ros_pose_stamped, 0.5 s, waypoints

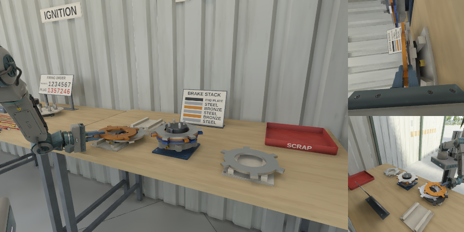R 471 542 60, 100 2 -9, -9 1 -100, 8. Base. Camera 260 -327 370, 55 79 -27, 82 -57 -2
pose: {position: {x: 0.4711, y: 0.5423, z: 0.0605}, orientation: {x: -0.523, y: 0.519, z: -0.470, w: 0.486}}
gripper: {position: 0.0080}
base: {forward: 0.0000, left: 0.0000, turn_left: 0.000}

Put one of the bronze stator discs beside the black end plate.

pose: {position: {x: 0.4701, y: 0.5415, z: 0.0626}, orientation: {x: -0.518, y: 0.513, z: -0.476, w: 0.492}}
gripper: {position: 0.0380}
